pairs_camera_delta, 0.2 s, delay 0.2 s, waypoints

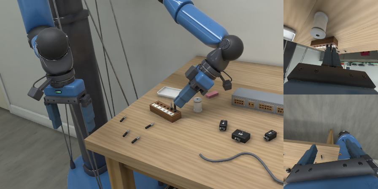R -182 79 840, 13 90 42, -93 -3 36, 94. L 118 23 988, -62 71 34, -1 43 -90, 5. Camera 539, -12 -88 -45

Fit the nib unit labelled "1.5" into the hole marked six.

R: position x=+0 y=-1 z=+0 | L: position x=+0 y=+4 z=+1 rotation rx=-0.1 ry=-0.5 rz=-0.2 grip=-5
